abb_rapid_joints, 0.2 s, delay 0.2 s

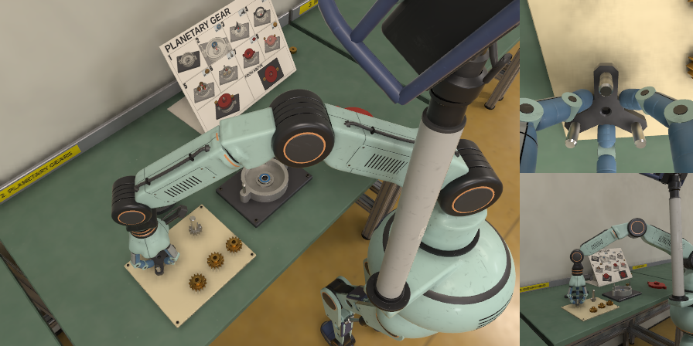R joints -63 54 64 -8 59 -90, 272 579 43, 0 0 -100, -92 38 0, 29, tips 0 -23 146, 19 11 146, -19 11 146. Torso joints 280. Base. Camera -216 601 969, 49 -31 -81, -54 -84 -1
MoveAbsJ [-63.3,54.3,63.9,-8.0,58.7,-90.2], vmax, fine, tool0;
g_MoveTo 28.7;
Set_thumb [0.0,-22.7,145.8];
Set_index [19.0,11.0,146.3];
Set_middle [-19.3,11.3,146.0];
Set_torso [280.0];
Set_base [0.0,0.0,0.0];

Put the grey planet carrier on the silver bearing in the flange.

MoveAbsJ [-63.4,53.1,63.9,-7.9,59.9,-90.3], vmax, fine, tool0;
g_MoveTo 13.7;
Set_thumb [0.0,-12.9,141.6];
Set_index [4.2,2.8,139.4];
Set_middle [-6.5,4.1,139.9];
Set_base [0.0,0.1,0.0];
